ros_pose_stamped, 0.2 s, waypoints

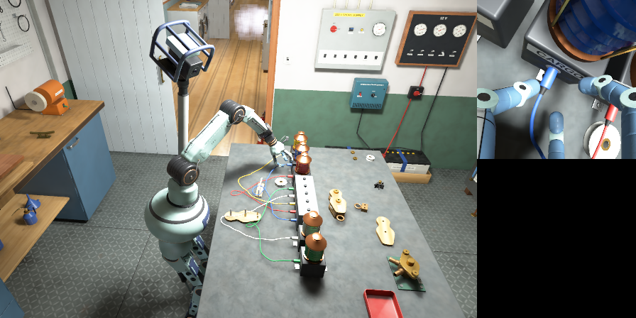R 512 428 69, 57 -4 -82, 1 -100 5, 47, tips 0 -30 147, 31 18 145, -25 14 147. Base. Camera 352 -1206 1196, -7 82 -57, 100 9 1
pose: {position: {x: 0.5123, y: 0.4281, z: 0.0693}, orientation: {x: 0.954, y: 0.012, z: 0.299, w: 0.024}}
gripper: {position: 0.0469}
thumb: {thumb_x: 0.0000, thumb_y: -0.0296, thumb_z: 0.1465}
index: {index_x: 0.0308, index_y: 0.0181, index_z: 0.1448}
middle: {middle_x: -0.0253, middle_y: 0.0143, middle_z: 0.1467}
base: {forward: 0.0000, left: 0.0000, turn_left: 0.000}

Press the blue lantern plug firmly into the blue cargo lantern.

pose: {position: {x: 0.4552, y: 0.3929, z: 0.1393}, orientation: {x: 0.942, y: 0.052, z: 0.332, w: -0.004}}
gripper: {position: 0.0451}
thumb: {thumb_x: 0.0000, thumb_y: -0.0299, thumb_z: 0.1468}
index: {index_x: 0.0273, index_y: 0.0158, index_z: 0.1468}
middle: {middle_x: -0.0265, middle_y: 0.0148, middle_z: 0.1468}
base: {forward: 0.0000, left: -0.0001, turn_left: 0.000}
